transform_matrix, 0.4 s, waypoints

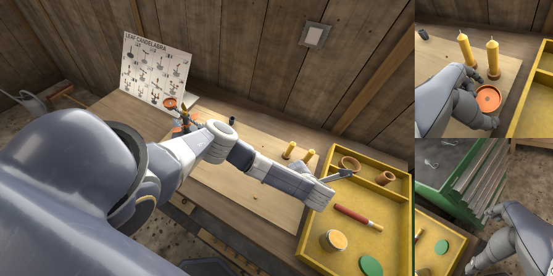R 288 -407 204, 51 47 -72, 33 -88 -34, 96, tips 15 -12 123, 21 106 124, 4 106 125, -13 107 122, -28 104 102. L 585 -1 23, 41 -26 -88, -54 -84 0, 51, tips 15 -2 124, 15 -91 126, 6 -44 74, -10 -40 66, -21 -39 60. Base. Head 41 51. Camera 90 48 689, 47 41 -78, 66 -75 0
right matrix: 0.797 0.330 0.506 0.288 0.065 -0.880 0.471 -0.407 0.601 -0.342 -0.723 0.204; gripper: 0.096; thumb: 0.015 -0.012 0.123; index: 0.021 0.106 0.124; middle: 0.004 0.106 0.125; ring: -0.013 0.107 0.122; little: -0.028 0.104 0.102
left matrix: 0.737 -0.540 0.405 0.585 -0.476 -0.841 -0.256 -0.001 0.479 -0.004 -0.878 0.023; gripper: 0.051; thumb: 0.015 -0.002 0.124; index: 0.015 -0.091 0.126; middle: 0.006 -0.044 0.074; ring: -0.010 -0.040 0.066; little: -0.021 -0.039 0.060
base: 0.000 0.000 0.000
head: 0.716 0.898

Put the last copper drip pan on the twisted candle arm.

right matrix: 0.797 0.330 0.506 0.288 0.066 -0.880 0.470 -0.407 0.600 -0.342 -0.723 0.204
left matrix: 0.738 -0.540 0.405 0.585 -0.476 -0.841 -0.256 -0.001 0.479 -0.004 -0.878 0.022; gripper: 0.038; thumb: 0.015 -0.006 0.124; index: 0.015 -0.080 0.126
head: 0.715 0.898
